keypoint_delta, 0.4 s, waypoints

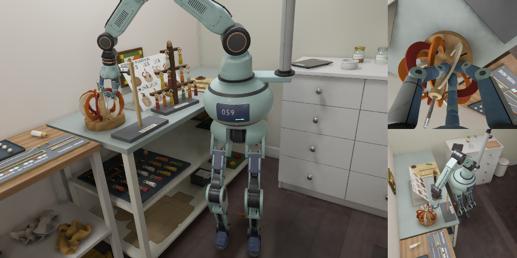R -415 365 1305, -14 98 11, -46 3 -89, 11, tips 0 -14 146, 10 6 147, -12 7 147. Base. Camera 1283, -3 40 92, 100 7 0

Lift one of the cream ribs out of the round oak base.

R500500500495501490505500509t500500500i493495500m506496500 B500500500
